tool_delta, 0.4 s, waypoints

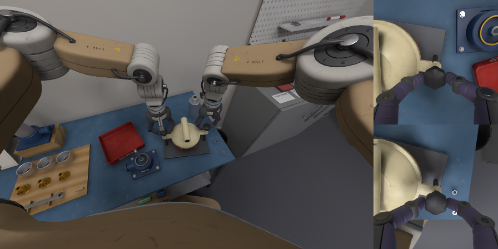R 92 469 336, 0 100 0, 95 0 32, 25, tips 0 -21 144, 0 21 146. L -103 468 310, 0 100 0, -95 0 -32, 26, tips 0 20 146, 0 -22 146. Base. Head 7 53. Camera 603, 0 80 60, 100 0 0

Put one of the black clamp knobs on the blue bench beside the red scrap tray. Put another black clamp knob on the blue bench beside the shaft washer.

R421516548500500500485t500537479i500448463 L441544542500500500485t500471485i500544474
